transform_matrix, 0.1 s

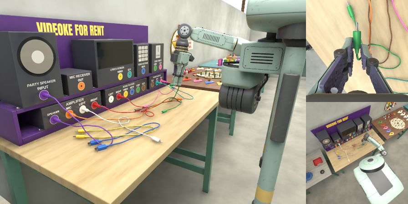R 562 -214 147, 8 14 -99, 87 -49 0, 13. Base. Camera 130 733 369, 49 -82 -31, -86 -52 1
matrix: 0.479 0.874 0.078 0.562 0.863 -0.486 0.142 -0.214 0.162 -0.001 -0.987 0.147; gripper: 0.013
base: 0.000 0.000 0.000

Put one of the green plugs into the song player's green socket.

matrix: 0.711 0.694 0.116 0.606 0.685 -0.720 0.114 -0.230 0.162 -0.001 -0.987 0.148; gripper: 0.000
